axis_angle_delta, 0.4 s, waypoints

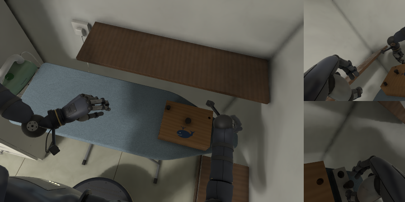R 541 -568 944, 0 0 -100, 65 -76 0, 33, tips 15 23 124, 24 71 126, 6 71 125, -10 40 66, -22 39 60. L 401 -55 1149, 47 -57 -67, -43 51 -74, 24, tips 15 -27 124, 23 -67 125, 7 -66 125, -10 -40 66, -21 -39 60. Base. Camera 120 -253 1833, 47 5 -88, 22 -97 7

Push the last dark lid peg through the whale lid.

right position: -0.1 0.0 -1.0; gripper: 3.3; thumb: 0.0 0.0 0.0; index: 0.0 0.0 0.0; middle: 0.0 0.0 -0.1; ring: 0.0 0.1 -0.1; little: 0.0 0.0 0.0
left position: 0.0 0.0 0.0; gripper: 2.4; thumb: 0.0 0.0 0.0; index: 0.0 0.0 0.0; middle: 0.0 0.0 0.0; ring: 0.0 0.0 0.0; little: 0.0 0.0 0.0
base: 0.0 0.0 0.0
